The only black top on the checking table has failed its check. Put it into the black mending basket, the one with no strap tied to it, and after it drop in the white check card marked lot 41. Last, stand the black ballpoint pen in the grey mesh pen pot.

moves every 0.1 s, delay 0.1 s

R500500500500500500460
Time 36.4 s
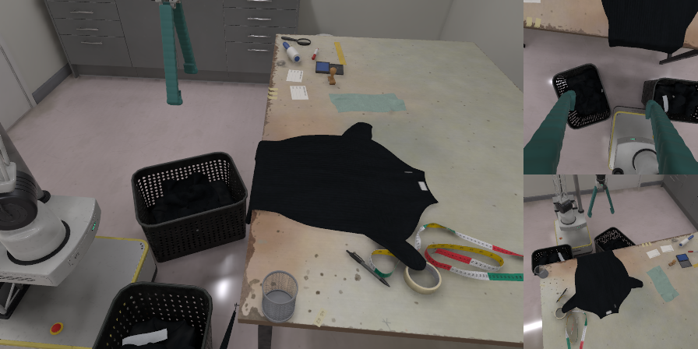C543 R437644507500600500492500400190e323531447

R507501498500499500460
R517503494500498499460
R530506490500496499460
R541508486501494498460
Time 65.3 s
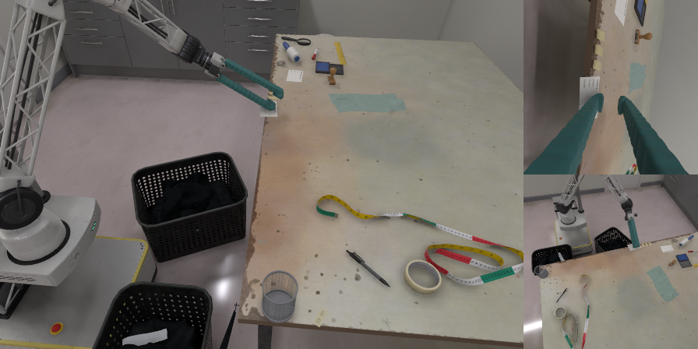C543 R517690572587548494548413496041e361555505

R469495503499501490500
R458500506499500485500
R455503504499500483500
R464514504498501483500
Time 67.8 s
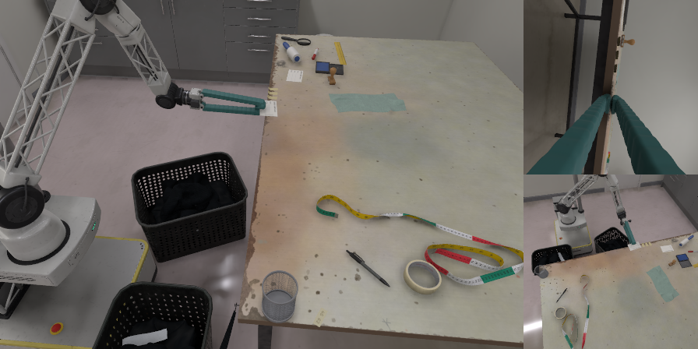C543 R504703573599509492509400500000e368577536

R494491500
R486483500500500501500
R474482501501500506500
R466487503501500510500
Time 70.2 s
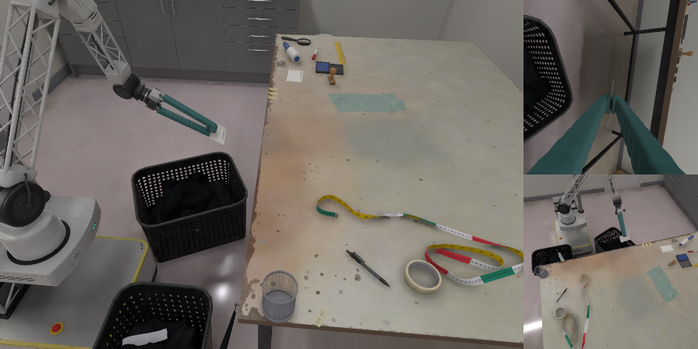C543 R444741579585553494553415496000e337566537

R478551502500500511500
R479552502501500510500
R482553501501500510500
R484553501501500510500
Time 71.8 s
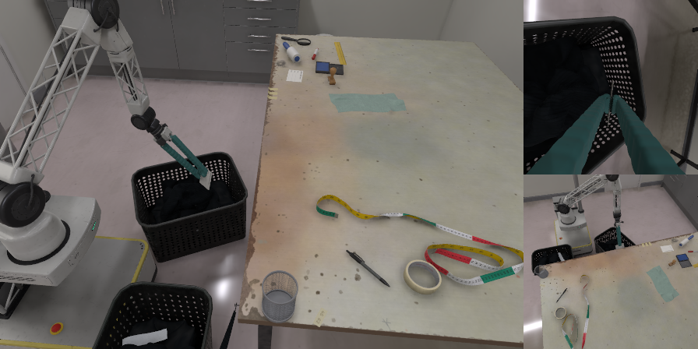C543 R425811581558582496581442494007e355599565

hold
hold
hold
hold
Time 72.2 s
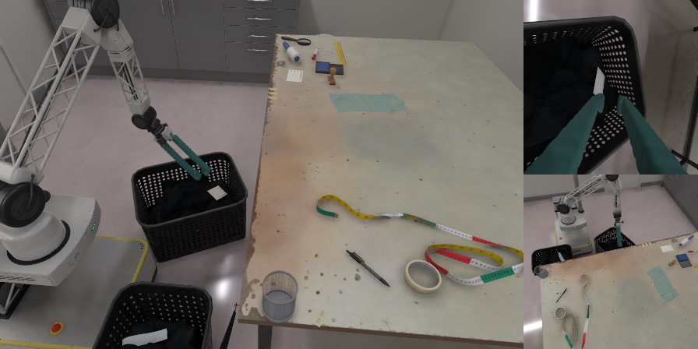C543 R425811581557582495582443494036e355598564

hold
hold
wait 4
R505492492499499500496
R511483484499498501500
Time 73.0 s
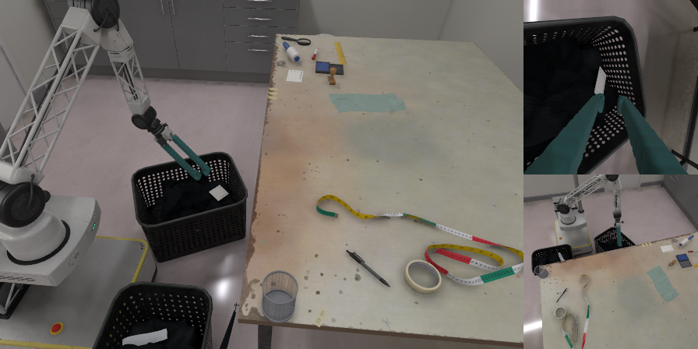C543 R425811581557582495582443494036e355598564

R517473475498498502500
R521468470497497503500
R523463466496497502500
R524462465496497502500
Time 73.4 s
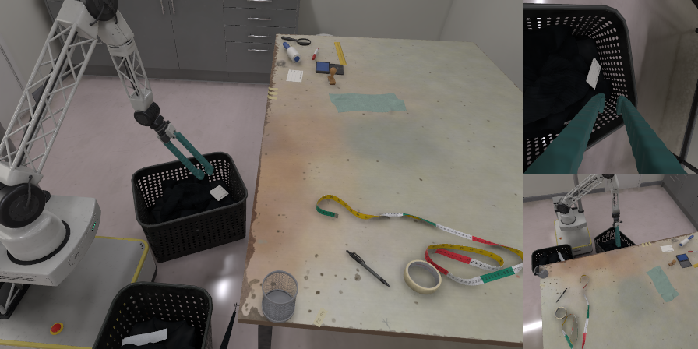C543 R434797568554584496584445500032e362584547

R524462465495498502500
R525461465495498502500
R524460467495497502500
R523459467495497502500
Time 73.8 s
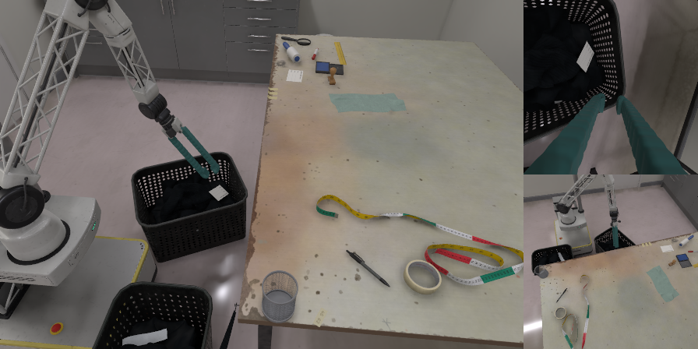C543 R444781554551586493586449507032e365569526

R521458469495497502500
R520456470495497501500
R519454472496497501500
R519453473495497502500
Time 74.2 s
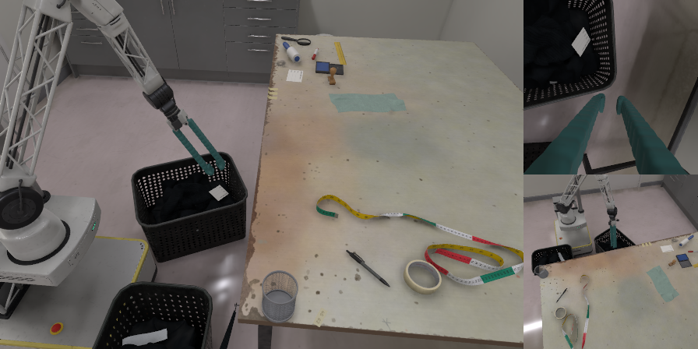C543 R452763541549587492587452514032e362556506

R518452475495497502500
R516451477495497502500
R515450478495497502500
R514449479495497502500
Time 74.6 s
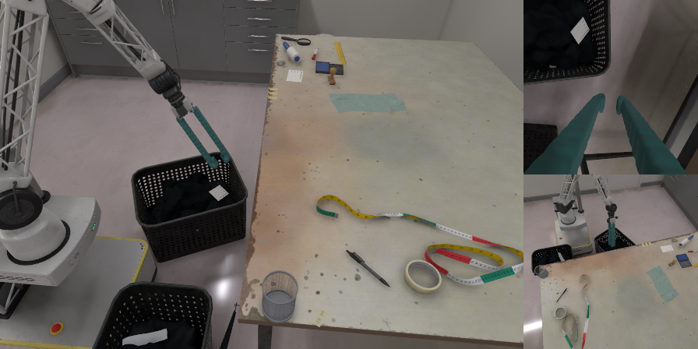C543 R459742531546588489588457521032e355547488

R512448481495497502500
R511447483495497502500
R511447484495497502500
R512447483495497502500
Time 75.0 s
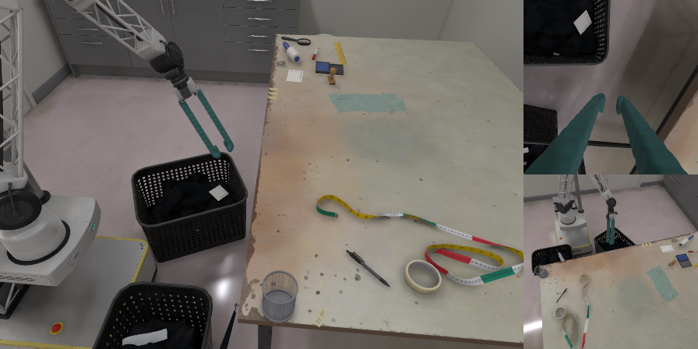C543 R464720524543589486588462527032e347540475

R514447482495496501500
R515449481495496501500
R518450479495497502500
R520452477495497502500
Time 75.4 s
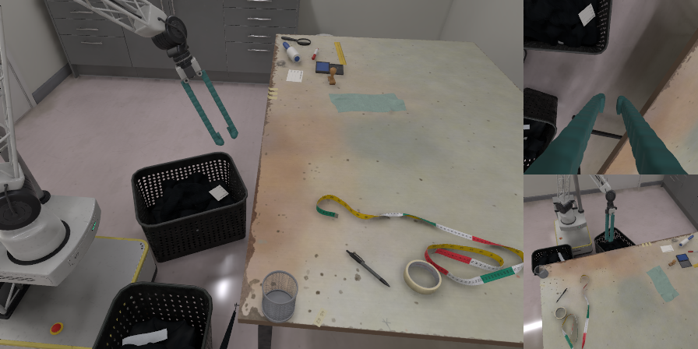C543 R470698516541590484588467534032e341536466

R524455475495496502500
R527458472495496502500
R531463470494496502500
R533467468494497502500
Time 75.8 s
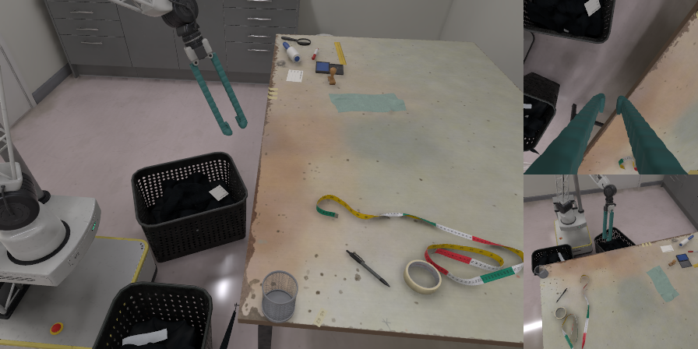C543 R482680504537591481587473542032e341536461

R535471467494497501500
R538475465494496501500
R540480465494496501500
R542485464494497501500
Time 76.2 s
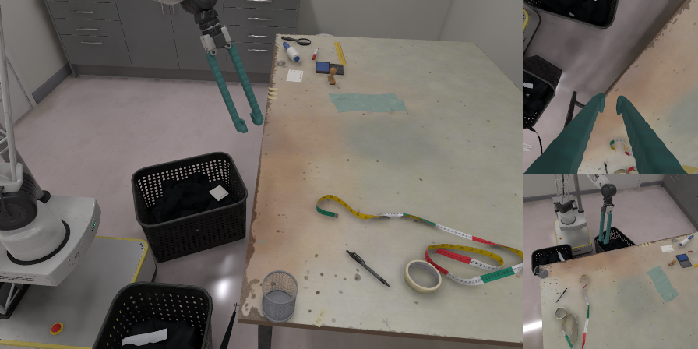C543 R495670492535591478585479547032e347537459

R542489464495497501500
R543492463495496501500
R544495463495496501500
R544497464495497501500
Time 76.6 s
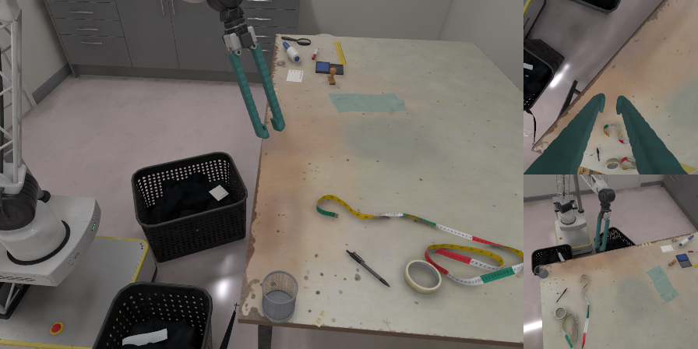C543 R513666477532591475583485553032e359541458

R544498464495497500500
R544498464494497500500
R544498464494497500500
R545499464495496501500
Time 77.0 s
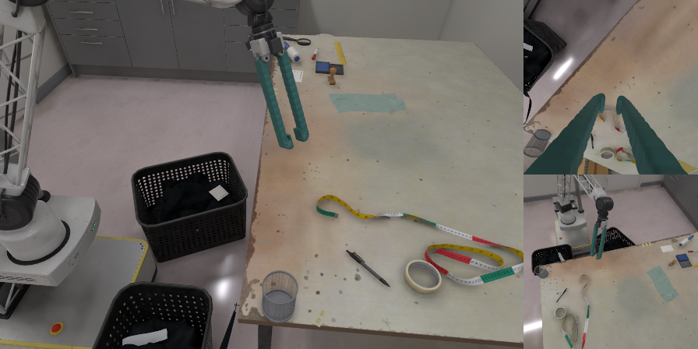C543 R533665460530591471581492558032e379549457

R544499463495496501500
R544501464495497500500
R543508465495497500500
R541515465496497500500
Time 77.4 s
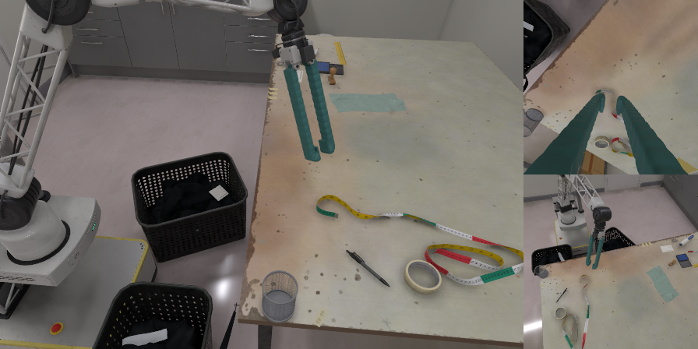C543 R552666445529590468578498562032e396558454

R535528470497497500500
R528538475497498499500
R520546482
R513547486
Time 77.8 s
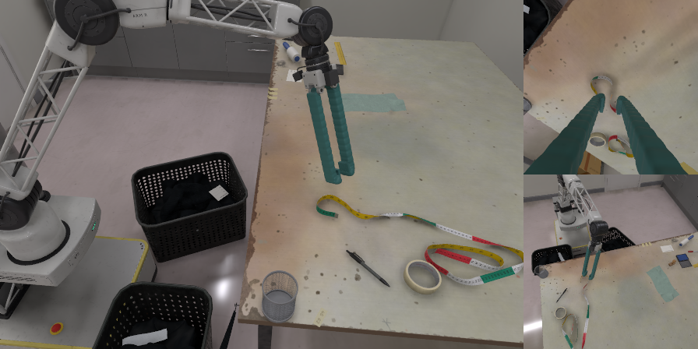C543 R564681434528590466577500564032e409567451

R507540491
R503532496
R501525499
R500520500
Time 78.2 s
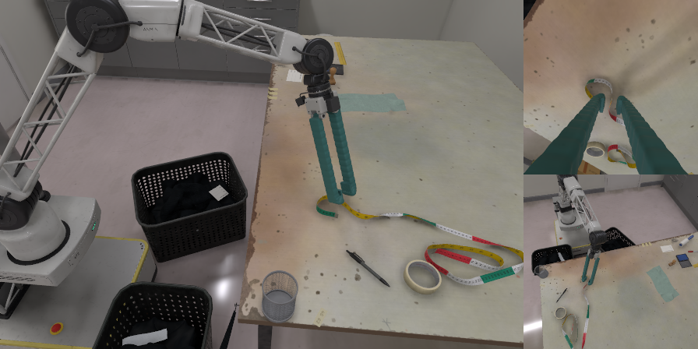C543 R566694431529589465576500564032e411569451

R500511500
R500504500
hold
hold
R500499500500500500468
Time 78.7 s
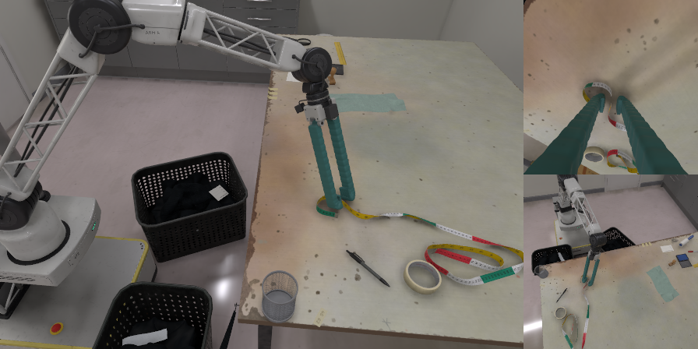C543 R566699431530589465576500564032e412570451

hold
hold
hold
hold
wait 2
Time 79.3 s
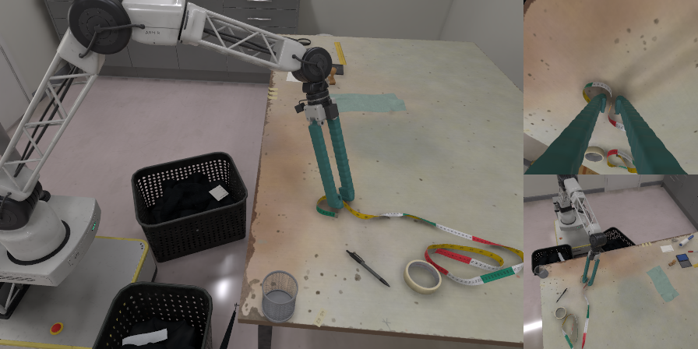C543 R566699431530589465576500564017e412570451

hold
hold
hold
hold
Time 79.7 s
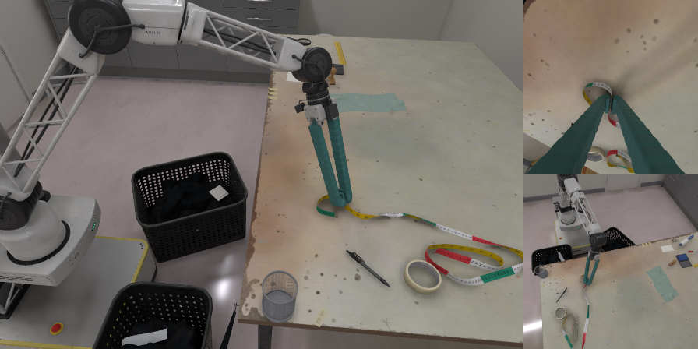C543 R566698431530589465576500564002e412570451

hold
R503500497
R510500491
R517500485
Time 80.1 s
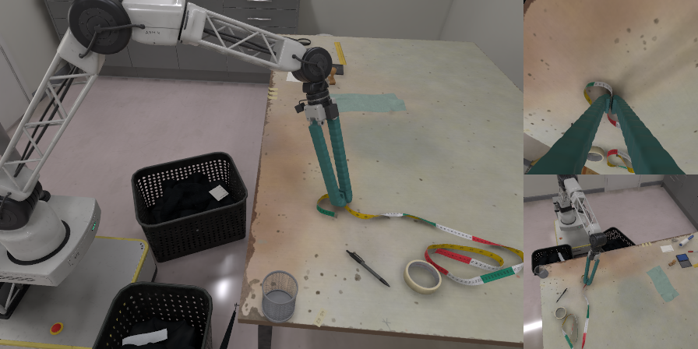C543 R567698431530589465576500565001e413570451

R522500480
R526500477
R528500476
R528500477
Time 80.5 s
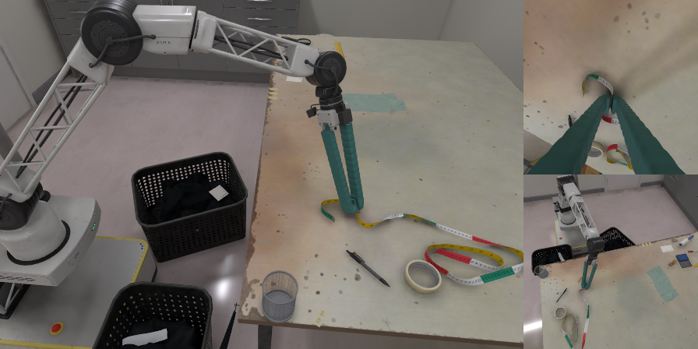C543 R577698422529589466576500564001e423579446

R527500477
R527500477
R526499478
R523500480
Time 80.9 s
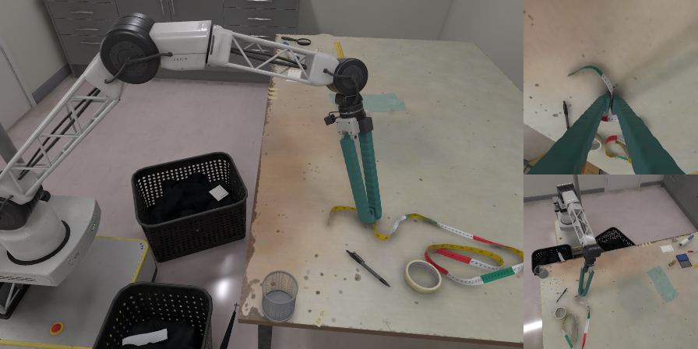C543 R587698414528590466577500564001e430586442

R518500485
R513499490499500499535
R506499495
hold
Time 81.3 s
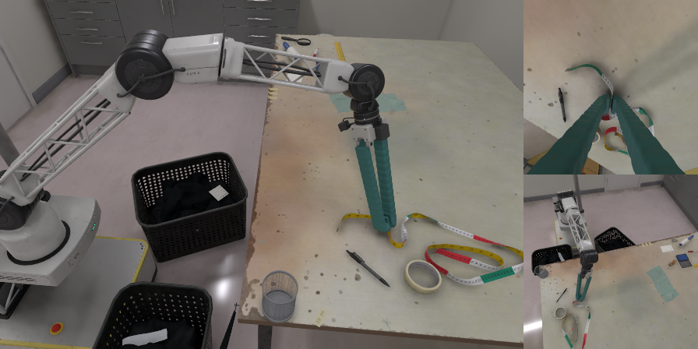C543 R595698407528589466577500564001e437594439

hold
hold
hold
hold
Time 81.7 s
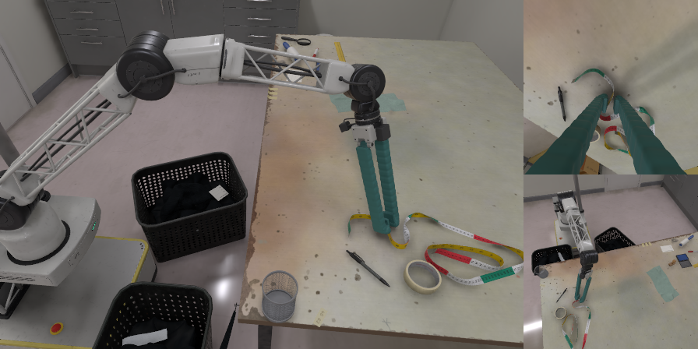C543 R595698407529589465577500564025e436593439

hold
hold
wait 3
R500489500
R499477498
